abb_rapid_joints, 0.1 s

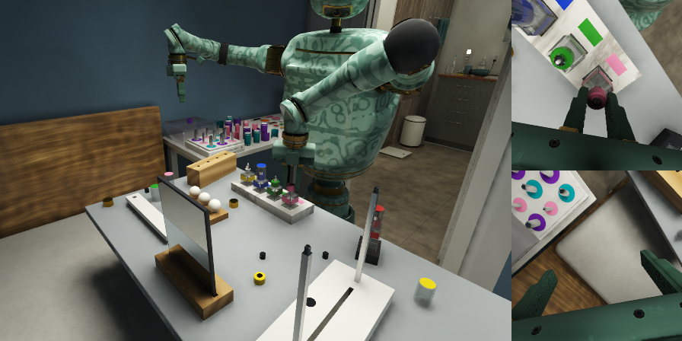R joints 106 88 -85 111 142 -129 95, 376 -465 1055, -1 0 -100, 42 91 0, 110. L joints 116 26 -128 125 105 -67 150, 365 118 897, 1 0 -100, -60 80 0, 23. Torso joints 313. Base. Camera 946 617 1275, -61 -68 -41, -75 66 2
T_ROB_R: MoveAbsJ [105.7,88.0,-84.5,111.2,141.6,-128.6,94.8], vmax, fine, tool0;
T_ROB_R: g_MoveTo 110.0;
T_ROB_L: MoveAbsJ [115.7,26.4,-127.6,124.7,104.6,-67.1,149.7], vmax, fine, tool0;
T_ROB_L: g_MoveTo 23.3;
Set_torso [313.4];
Set_base [0.0,0.0,0.0];

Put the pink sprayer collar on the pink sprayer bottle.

T_ROB_R: MoveAbsJ [105.8,88.0,-84.4,111.3,141.8,-128.8,95.0], vmax, fine, tool0;
T_ROB_L: MoveAbsJ [115.9,26.7,-127.6,125.1,104.7,-67.0,149.7], vmax, fine, tool0;
T_ROB_L: g_MoveTo 13.5;
